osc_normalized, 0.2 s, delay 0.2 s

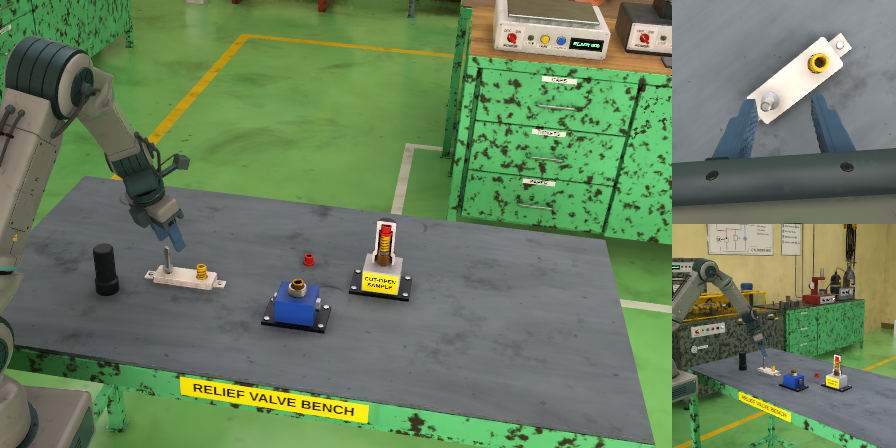R 591 -147 104, 26 -21 -94, -63 -78 0, 45. Camera -742 -533 955, 86 4 -51, 7 -100 5

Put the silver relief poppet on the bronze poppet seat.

[0.021, 0.016, -0.108, 0.000, 0.000, 0.000, 0.42]
